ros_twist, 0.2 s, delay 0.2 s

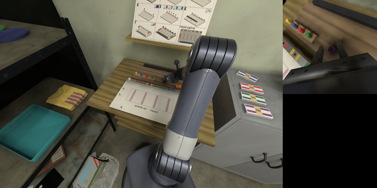R 568 -222 52, 69 16 -71, 22 -98 -1, 41. Base. Camera 16 131 601, 63 -18 -76, -28 -96 0

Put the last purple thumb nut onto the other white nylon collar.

twist: {linear: {x: 0.002, y: 0.000, z: -0.004}, angular: {x: 0.00, y: 0.00, z: 0.00}}
gripper: {position: 0.041}
cmd_vel: {linear: {x: 0.000, y: 0.000}, angular: {z: 0.00}}
